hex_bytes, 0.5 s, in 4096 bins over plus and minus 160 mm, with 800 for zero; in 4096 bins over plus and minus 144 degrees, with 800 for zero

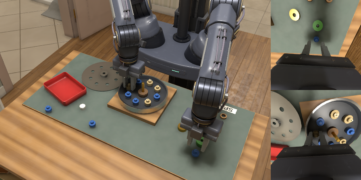R -29 764 833, 0 100 0, 87 0 -49, 22. L 185 752 548, 0 100 0, 86 0 -51, 35. Base. Camera 822, -1 69 73, 100 1 0

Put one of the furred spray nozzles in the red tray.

7B375A62C800800804FF88057FF7FD800800800AF0800800800
